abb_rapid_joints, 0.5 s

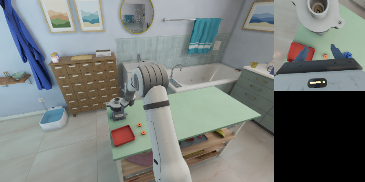R joints -4 36 94 9 34 -40, 689 65 990, 26 11 -96, 60 -80 7, 76. Torso joints 547. Camera 10 131 1598, 81 -17 -55, -21 -98 0
MoveAbsJ [-4.0,36.5,94.1,9.5,34.5,-40.3], vmax, fine, tool0;
g_MoveTo 75.6;
Set_torso [547.4];

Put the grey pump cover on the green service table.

MoveAbsJ [-8.8,39.2,81.0,4.0,36.0,-11.5], vmax, fine, tool0;
